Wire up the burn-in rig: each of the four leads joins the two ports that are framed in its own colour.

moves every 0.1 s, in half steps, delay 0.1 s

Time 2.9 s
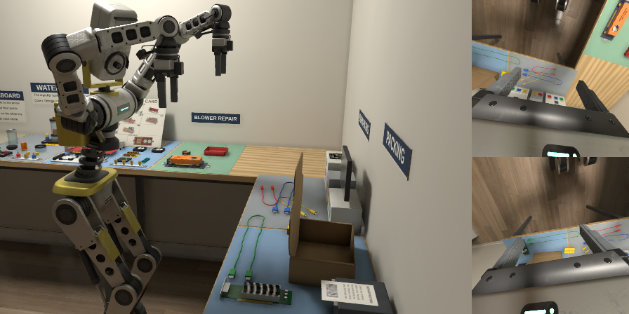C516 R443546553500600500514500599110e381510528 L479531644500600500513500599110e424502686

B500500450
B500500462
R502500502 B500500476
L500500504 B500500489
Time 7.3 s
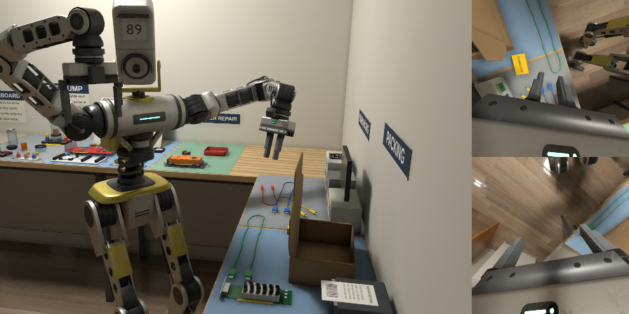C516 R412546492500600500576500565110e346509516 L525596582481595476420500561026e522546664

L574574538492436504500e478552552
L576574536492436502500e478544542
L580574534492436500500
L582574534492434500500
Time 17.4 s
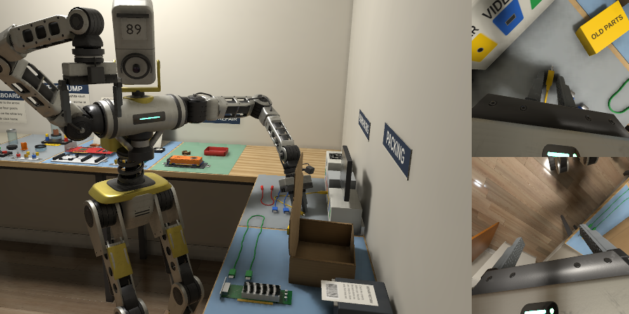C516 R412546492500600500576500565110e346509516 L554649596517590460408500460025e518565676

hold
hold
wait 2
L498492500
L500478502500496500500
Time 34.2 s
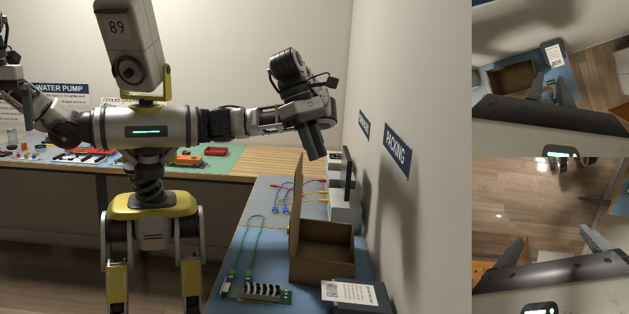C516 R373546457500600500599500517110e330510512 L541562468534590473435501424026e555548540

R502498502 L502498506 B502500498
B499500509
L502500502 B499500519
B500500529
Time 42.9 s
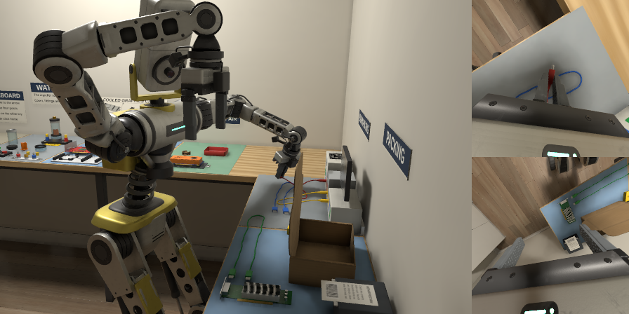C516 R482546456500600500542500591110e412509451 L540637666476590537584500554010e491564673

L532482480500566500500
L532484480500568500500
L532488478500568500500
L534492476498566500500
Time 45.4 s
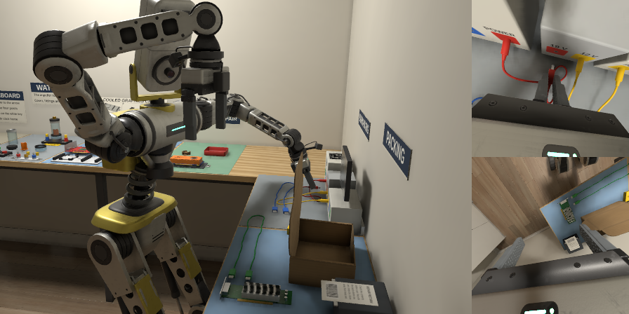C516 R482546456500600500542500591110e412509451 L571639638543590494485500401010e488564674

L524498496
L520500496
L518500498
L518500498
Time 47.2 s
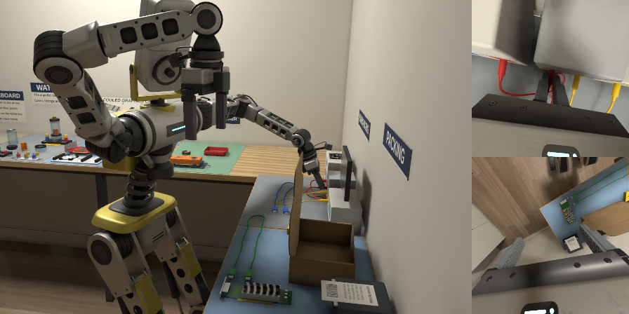C516 R482546456500600500542500591110e412509451 L580639637543590493484500401010e496564671

hold
L502498498500500500500
L502498498500500500515
hold
hold
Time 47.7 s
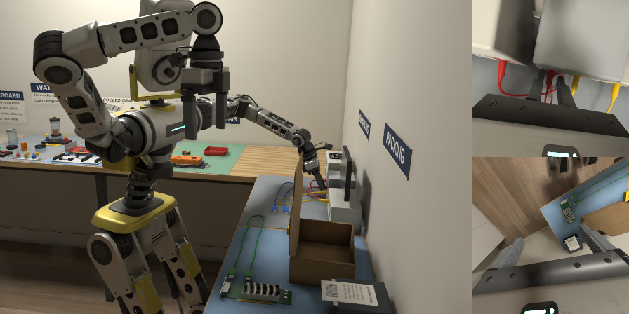C516 R482546456500600500542500591110e412509451 L580639637543590493484500401025e496564671

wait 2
L498486500500502500500
L494470496500506500500
L474458482500524500500
L452458466500544500509e456504516
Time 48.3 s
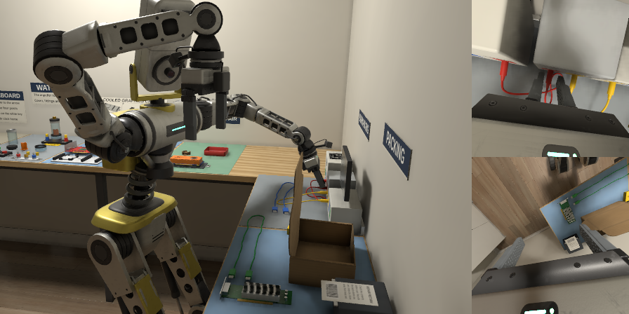C516 R482546456500600500542500591110e412509451 L580636637543590492482500402025e495564671

L436474456500558500500e454508516
L426494448500566502500e458508514
L422504446500570502500e464504512
L420508448498570500500e470504508
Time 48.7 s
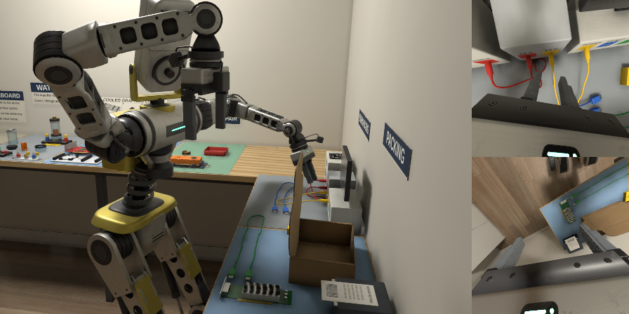C516 R482546456500600500542500591110e412509451 L566630628536590476444500417034e485565675

L418508448498570500500e476504506
L418506448500572500500e484504504
L418506450500572500500
L422506452500568502500
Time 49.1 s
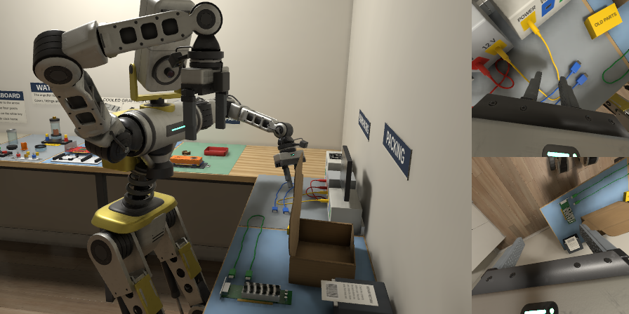C516 R482546456500600500542500591110e412509451 L548631616519590461409500458034e480566677

L430514460500560502500
L442520468498550500500
L464524480498530500500
L484524490500514500500
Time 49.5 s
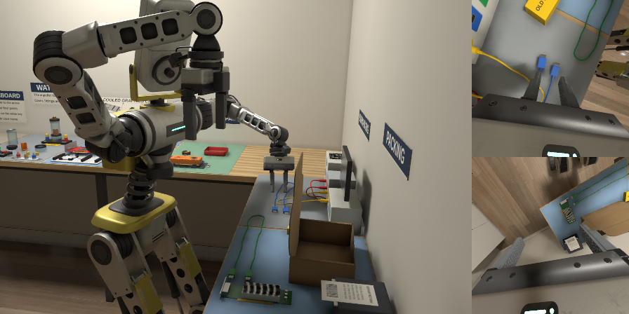C516 R482546456500600500542500591110e412509451 L533634607499590456400500502034e481565677

L494516498
L500504500
hold
hold
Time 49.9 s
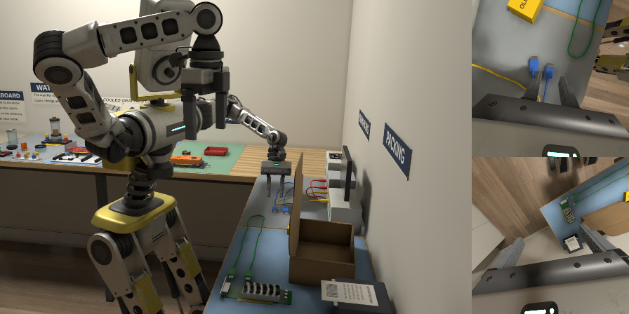C516 R482546456500600500542500591110e412509451 L531638606496590456400500509034e482565676

hold
L500510496
L500522492
L500536490
L500544490
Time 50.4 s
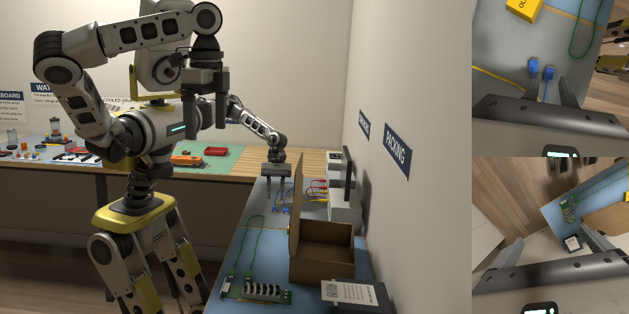C516 R482546456500600500542500591110e412509451 L531640605496590456400500509034e484564676

L500542492500498500500
L500534496
L500520500
hold
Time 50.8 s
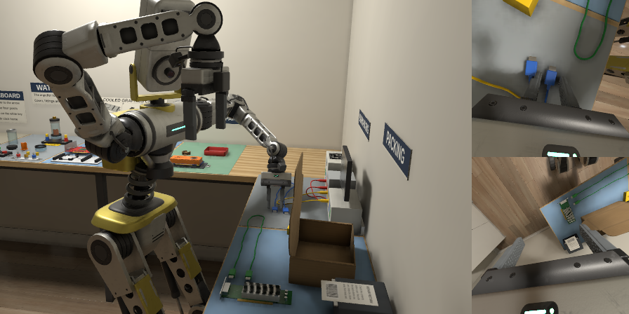C516 R482546456500600500542500591110e412509451 L531649603496590456400500508034e490564674

hold
hold
L500504500502500500466
hold
hold
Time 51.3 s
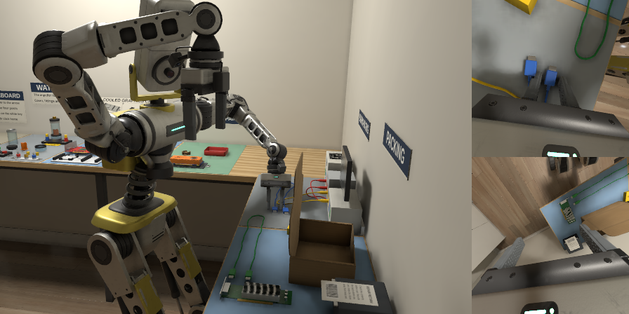C516 R482546456500600500542500591110e412509451 L531649603497590456400500508020e490564674

hold
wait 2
L502492502
L504476506500496500500
L514450518500486500500e462502512
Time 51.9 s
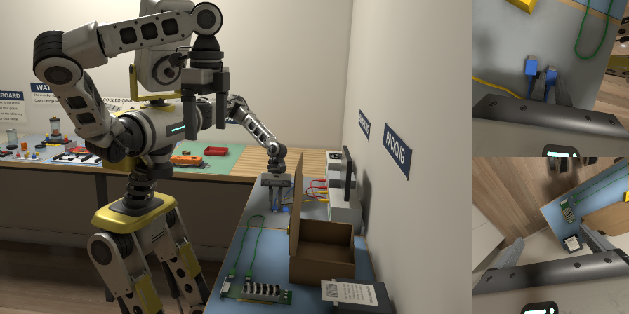C516 R482546456500600500542500591110e412509451 L531648604497590457400500507019e490564674

L526432536500474500500e442508518
L540424556500462500500
L550426572500452500500
L556436584500444500500
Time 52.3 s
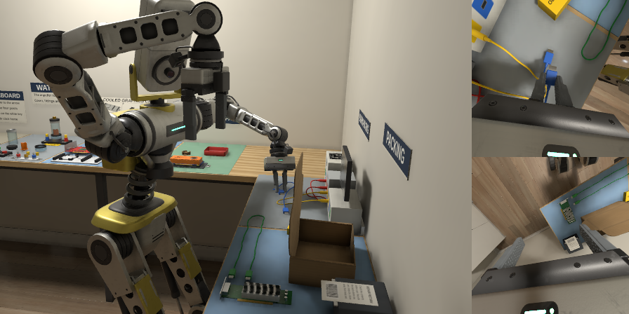C516 R482546456500600500542500591110e412509451 L538633613507590457401500484019e479566677

L560448592500442500500e466508504
L564464598500442500500e480508502
L568480602500444500500e498500500
L568494604502444500500e506496500
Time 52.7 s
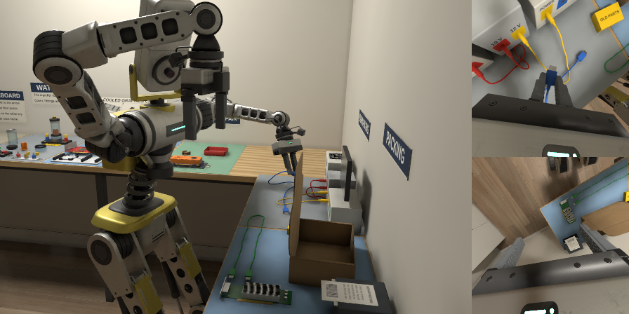C516 R482546456500600500542500591110e412509451 L552623634524590464418499443019e471567678

L568506604502444500500e516498498
L566520602502444500500e526500496
L564532602502444498500
L558542596502446498500
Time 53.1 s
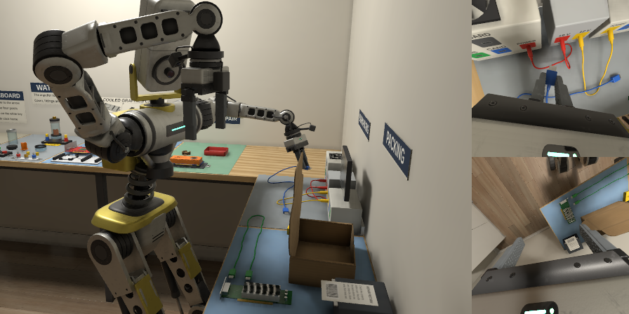C516 R482546456500600500542500591110e412509451 L566625657537590477449499414019e474566678

L552550588502450498500
L542552568502460500500
L530548548502472500500
L516536524502486500500
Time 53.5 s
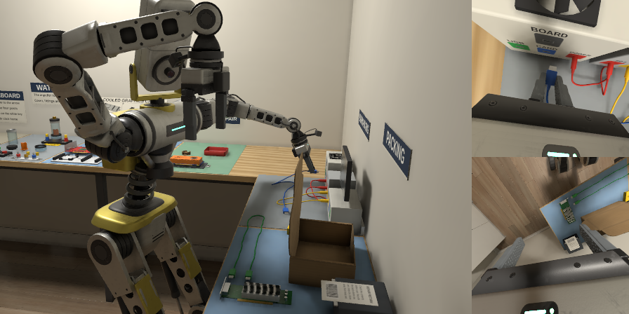C516 R482546456500600500542500591110e412509451 L577635674542590492481500402019e483565676

L504524508
L500512502500500500500
hold
L500500498
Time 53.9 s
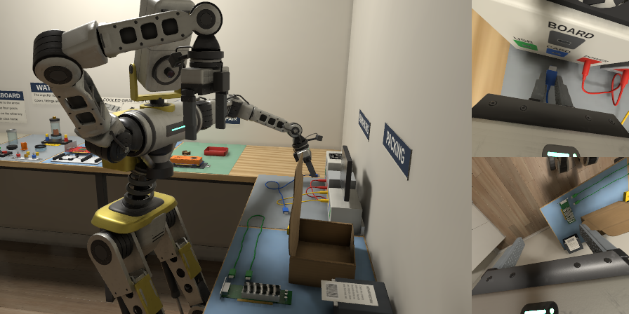C516 R482546456500600500542500591110e412509451 L578639677543590494485500401019e487564675

hold
hold
hold
L510500496500500498500
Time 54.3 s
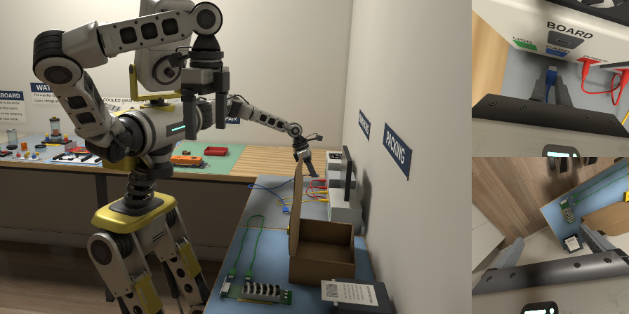C516 R482546456500600500542500591110e412509451 L578639676543590494485500401019e487564675

L522498494
L524500496
L520500498
L518500496
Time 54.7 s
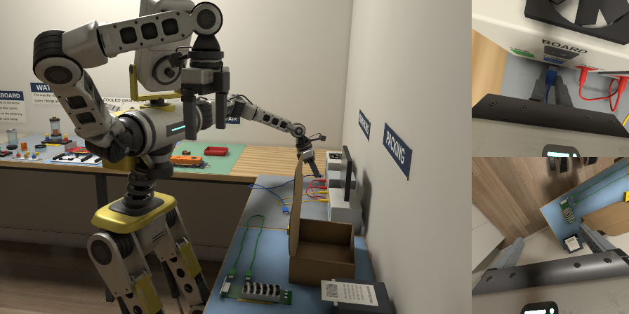C516 R482546456500600500542500591110e412509451 L582639676543590494485500401019e491564673

L518500496
L520500498500498498500
L524498496
L530502494500500496500
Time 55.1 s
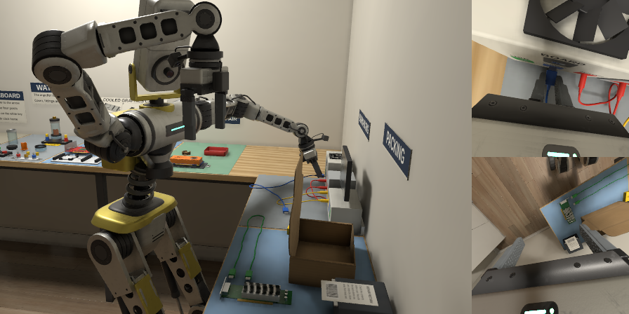C516 R481546456500600500542500591110e412509451 L585639675543590494486500401019e494564672

L530502492498502492500
L528502492
L524502492
hold
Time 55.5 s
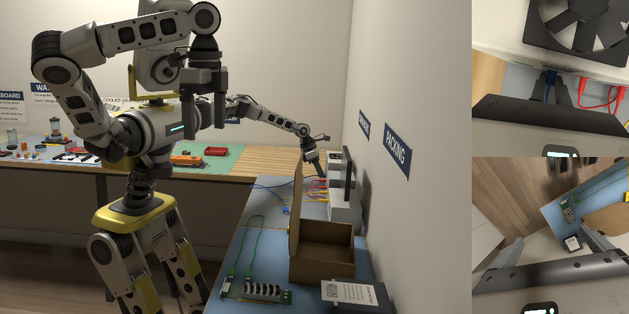C516 R481546456500600500542500591110e412509451 L586639675544590493485500401019e496564671

hold
L512500496500500496500
L502500500500500498515
L500500500
hold
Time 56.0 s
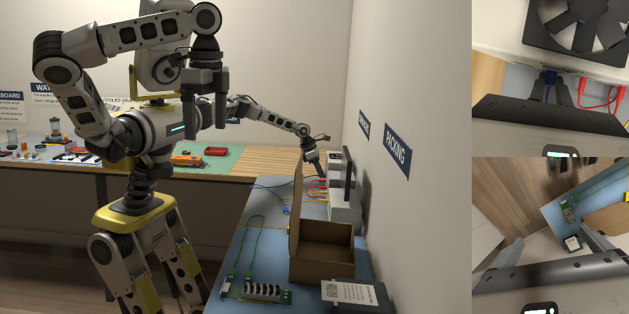C516 R482546456500600500542500591110e412509451 L587639675544590493485500401034e496564671

hold
L500498500500500500500
L500486498
L496472492500504500500
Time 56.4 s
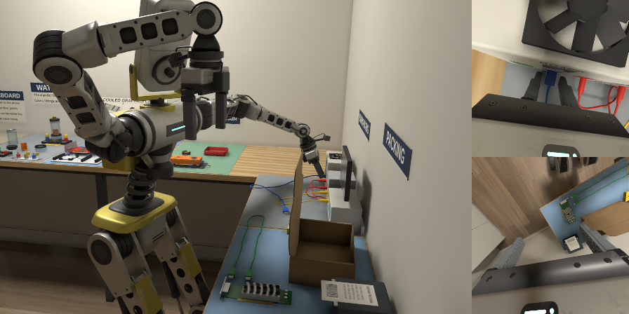C516 R482546456500600500542500591110e412509451 L586639675544590494485500401034e495564671

L482460470500516500500
L466456444500530500500e454508516
L450472418500544500500e450512518
L438492400500554500500e458512514
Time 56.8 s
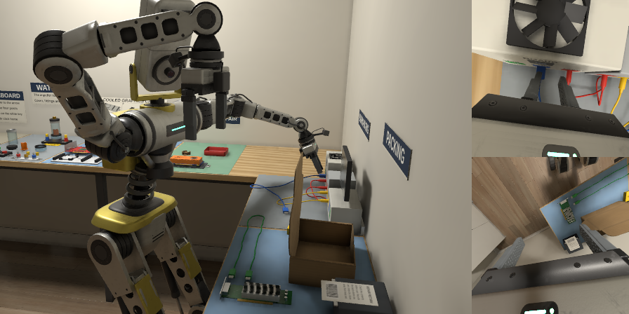C516 R482546456500600500542500591110e412509451 L582631669543590488473500404034e489565674

L434502392500560502500
L432506390500560502500
L430508390500560500500
L428508392498560500500e490502502
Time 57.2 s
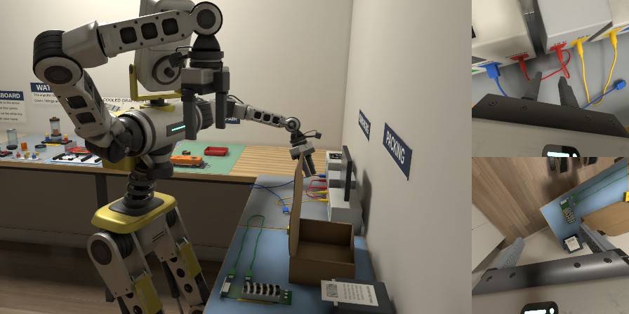C516 R482546456500600500542500591110e412509451 L568631646534590472435501424034e481566677

L430506392498560502500e500504500
L430506394500560502500e510500498
L430506396500558502500e522498494
L434510402500556502500
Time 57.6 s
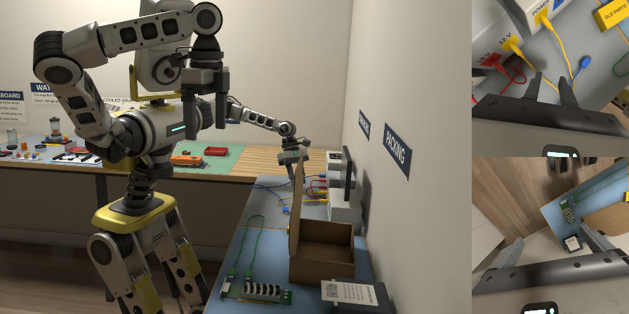C516 R482546456500600500542500591110e412509451 L553632622518590460408501460034e480566677

L446518420498546500500
L460524440498534500500
L476522466500520502500
L492518488
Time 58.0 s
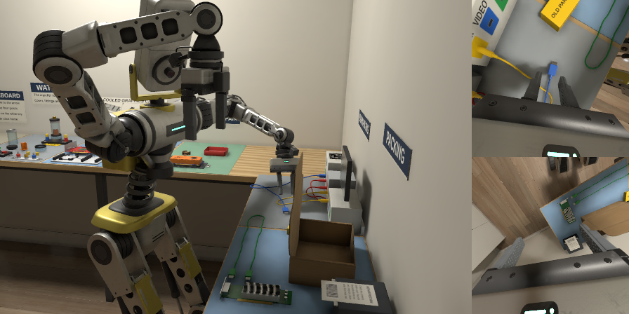C516 R482546456500600500542500591110e412509451 L540635604503590456400501494034e487565675

L500510498
hold
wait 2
L500500502
hold
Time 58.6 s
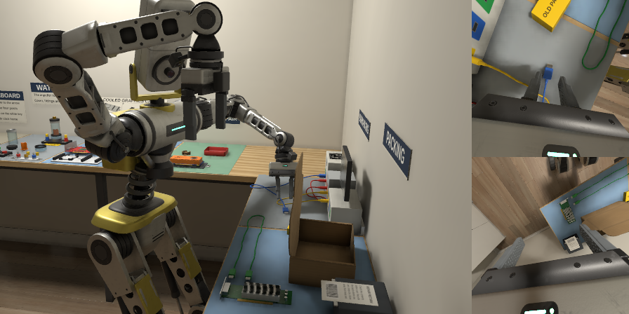C516 R482546456500600500542500591110e412509451 L539638603501590456400500497034e490565674

hold
hold
L500510496500502500500
L502520494
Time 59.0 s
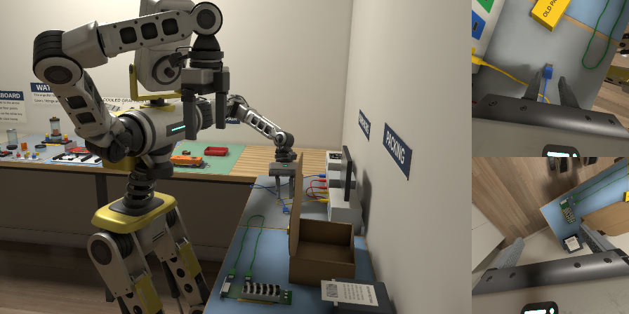C516 R482546456500600500542500591110e412509451 L539638603501590456400500497034e489565674

L504534492
L504542492
L502542494
L502532496
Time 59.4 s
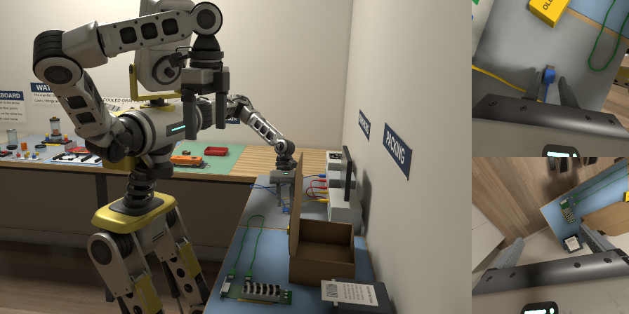C516 R482546456500600500542500591110e412509451 L540646601501590456400500498034e494564672

L502518500
L500506500
L500504500
L500504500500500500466
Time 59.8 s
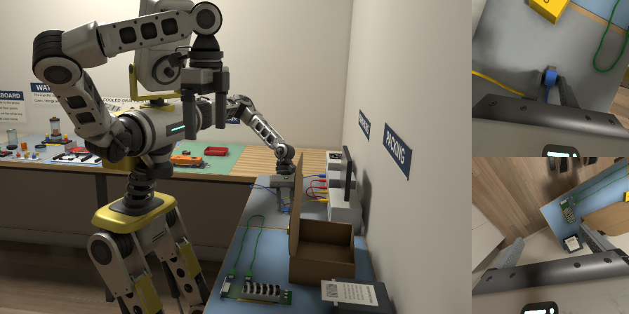C516 R482546456500600500542500591110e412509451 L540649601501590456400500498034e496564671

hold
hold
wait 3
L502490500
L504474500500494500500
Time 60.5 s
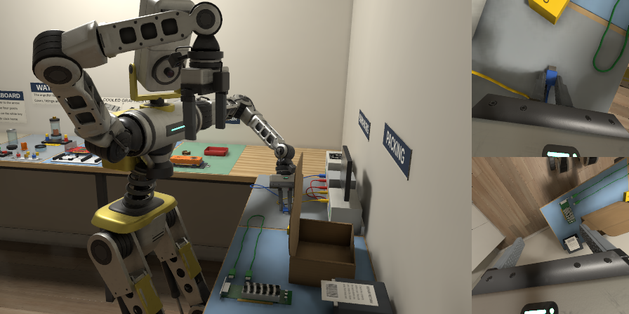C516 R482546456500600500542500591110e412509451 L540649601501590456400500498019e496564671

L512452494498476498500
L520440490498458498500
L528444486498446500500
L532456486496436500500
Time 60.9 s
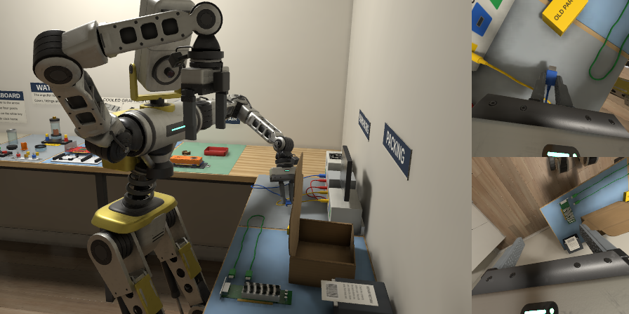C516 R482546456500600500542500591110e412509451 L543640600509589456402501481019e492564673

L538468484496432500500
L542478482496432498500
L546488480496432498500
L546498478496432498500
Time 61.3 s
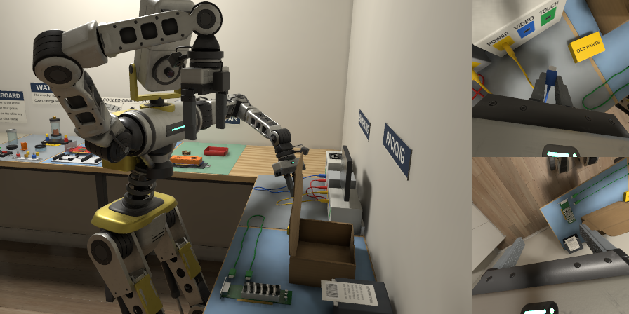C516 R482546456500600500542500591110e412509451 L551632596530588464423500437019e494564672

L546506480498432496500
Re502500500 L544512482498436496500e568492454
L536520486498444496500
L528528490498456498500
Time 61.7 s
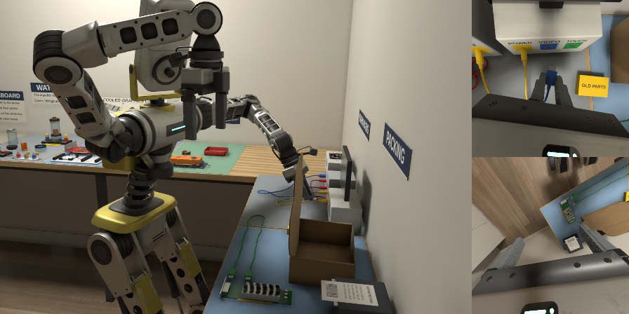C516 R482546456500600500542500591110e412509451 L561633592546587482462500407019e507563664

L514530494498474500500
L504524498
L500514500500498500500
hold
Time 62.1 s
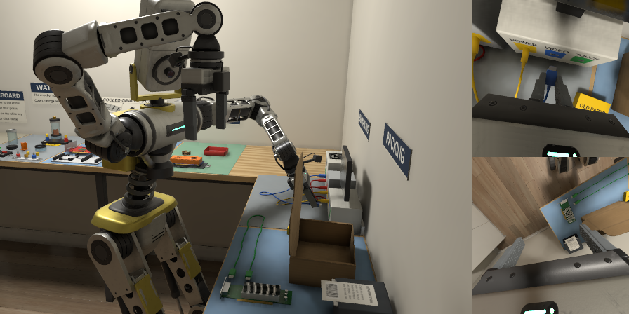C516 R482546456500600500542500591110e412509451 L565639590550586491483500402019e515564658

hold
hold
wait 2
L512498498500498500500
L522498496
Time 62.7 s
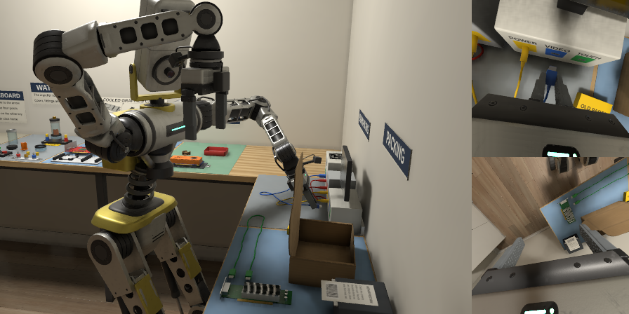C516 R482546456500600500542500591110e412509451 L565640590550586491483500401019e515564657

L524498496
L520500498
L518500498
L518500496
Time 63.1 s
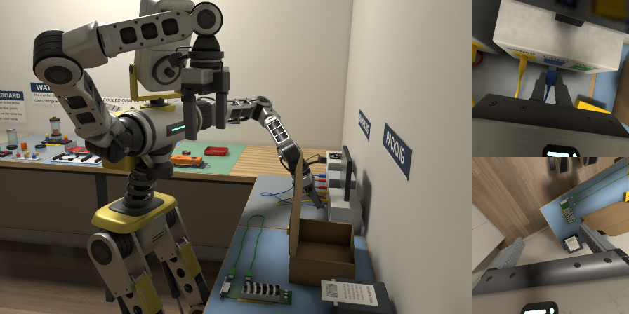C516 R482546456500600500542500591110e412509451 L569639589550586492484500401019e517564655

L520500496
L522500496500500498500
L526502496500500494500
L532502496498500492500
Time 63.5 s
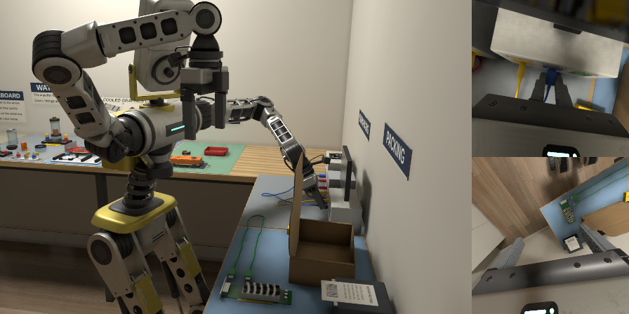C516 R481546456500600500542500591110e412509451 L572639589549587492484500401019e518564654

hold
hold
hold
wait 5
L514500498500500498500e506494494
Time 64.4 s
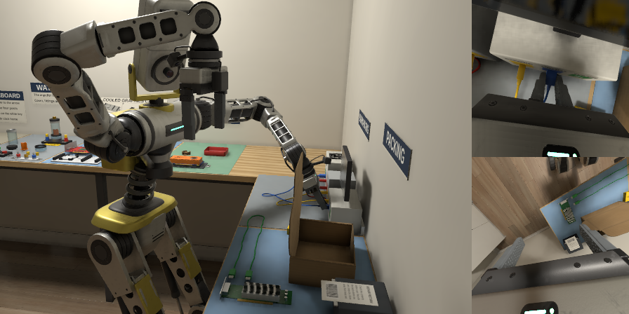C516 R481546456500600500542500591110e412509451 L573640589550586492484500401019e518564653

L504500500500500500515
L502500500
hold
hold
